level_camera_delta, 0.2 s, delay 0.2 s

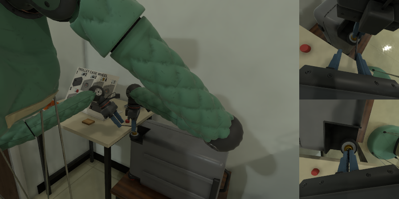R -54 506 891, 1 100 0, -11 0 -99, 4. L -130 492 916, 64 77 -9, -12 -1 -99, 40. Base. Camera 559, 2 35 94, 100 -7 0

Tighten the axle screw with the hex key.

R500501502500533500496 L509500524501523500499 B500500500
